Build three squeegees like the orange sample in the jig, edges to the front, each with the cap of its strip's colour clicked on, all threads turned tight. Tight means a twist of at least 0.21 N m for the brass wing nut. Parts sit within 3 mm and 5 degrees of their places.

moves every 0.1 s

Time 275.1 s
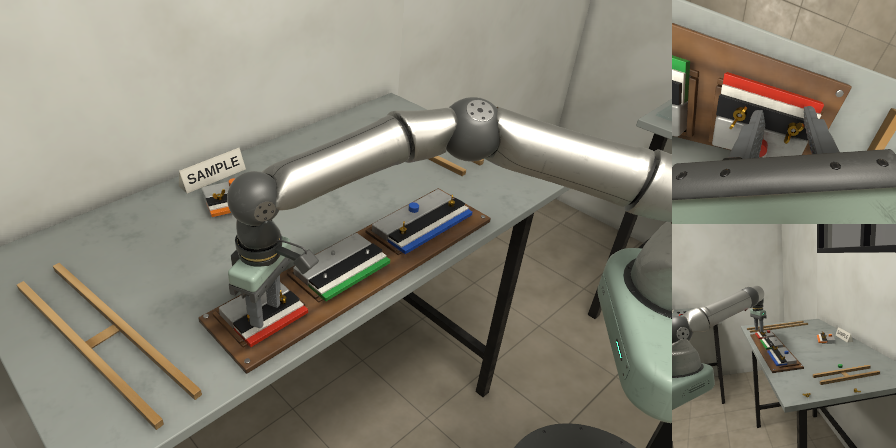C538 R468681422500600500452500412042e551615458

R491501497500539500500e494505486
R488500499500550500500
R489501502500551500500
R492500503500541500500
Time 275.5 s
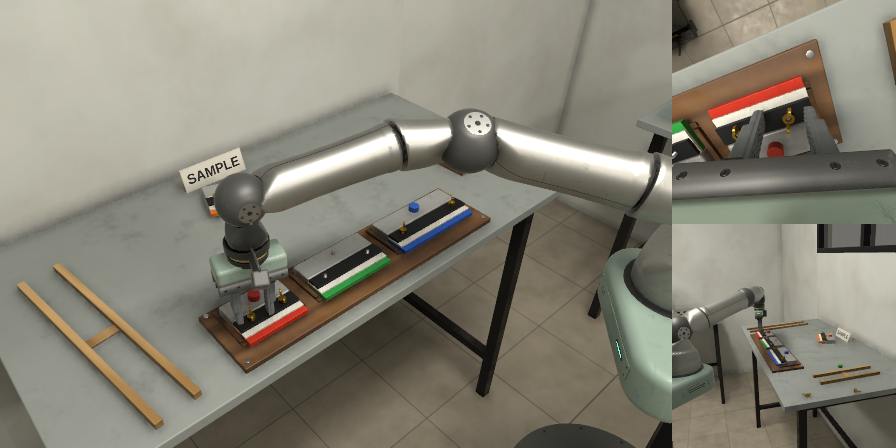C538 R464682421500600500406500465042e549616452

R495500503500528500460
R498500502500515500460
R500500501500504500473
R500501500500500500500
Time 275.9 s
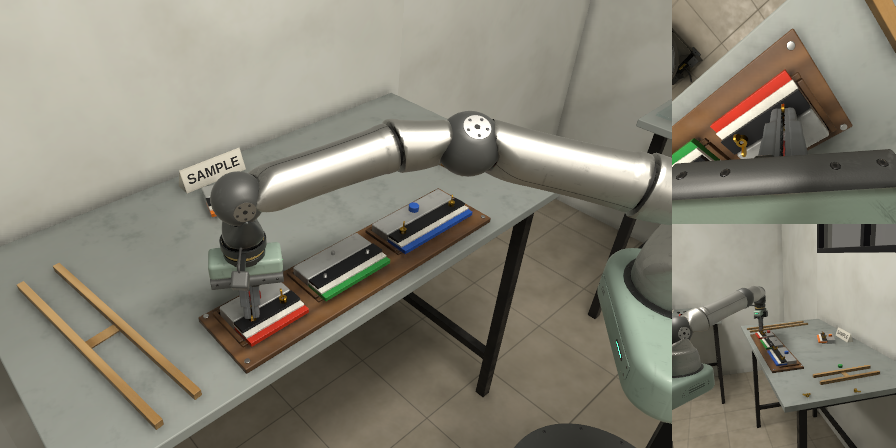C538 R463682422500600500401500484002e549616450

R500501501500501500500
R500501500500513500500
R500501500500530500500e500501501
R500501500500544500500
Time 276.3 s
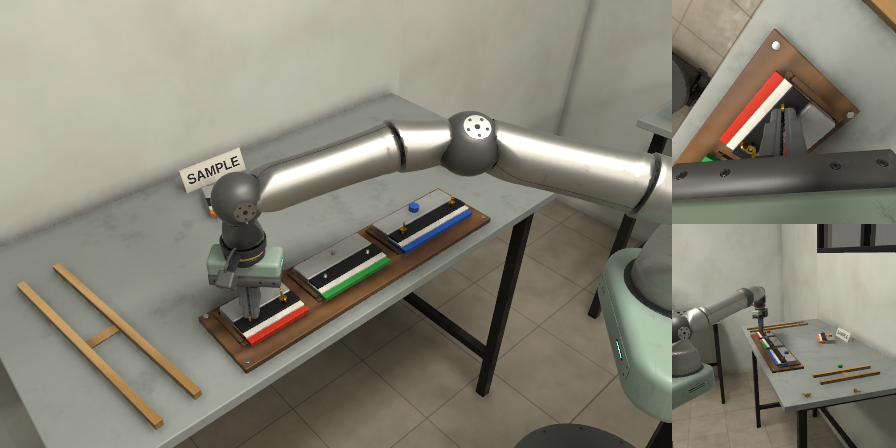C538 R463682422500600500401500515002e549616450

R500501501500553500500
R500501500500557500500
R500501500499558500500e501498500
R500501500499552500500
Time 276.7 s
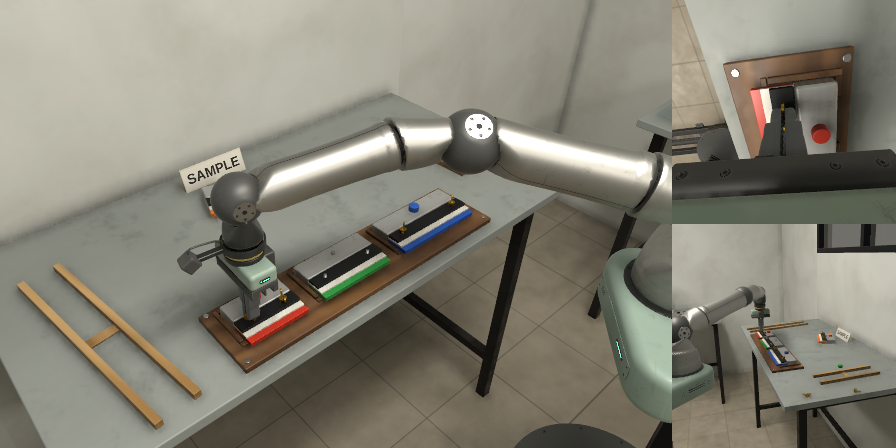C538 R463682422500600500447500585002e549615449

R501501500500543500500
R501501500500527500500
R501501500500510500500
hold
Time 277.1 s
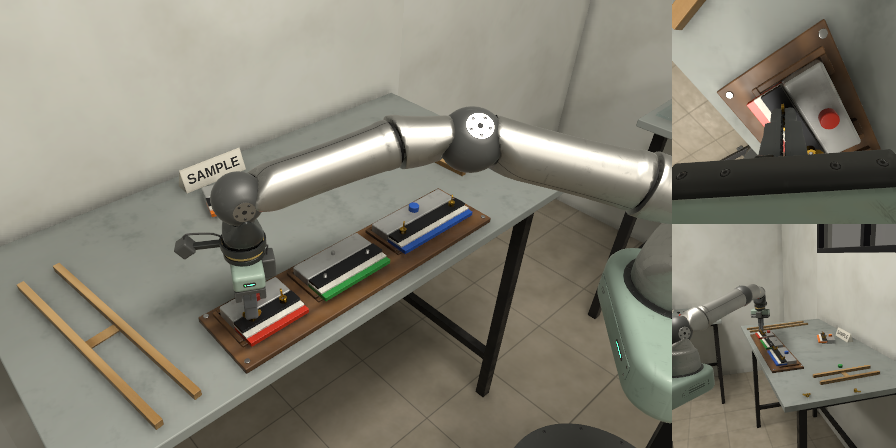C538 R463682422500600500477500597002e549613448

hold
R500501500500517500500
R501501500500534500500
R501501500500540500500e500499500
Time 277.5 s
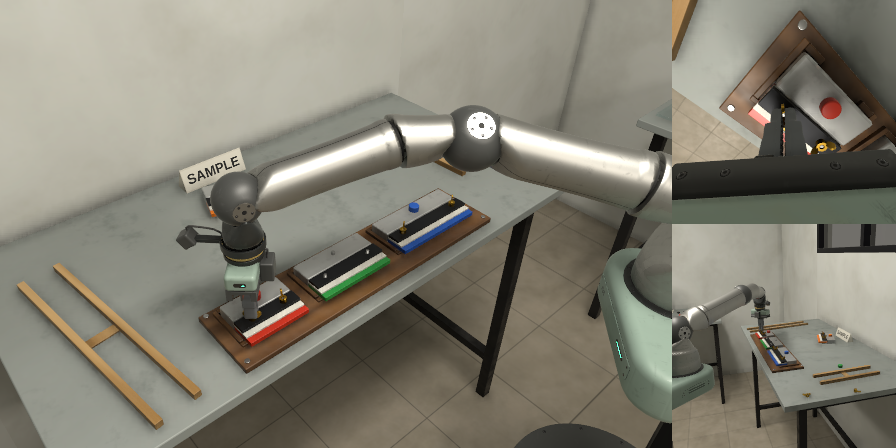C538 R463682422500600500510500599002e549613447

R501501500500538500500
R500501500499524500500
hold
R501501500500502500500
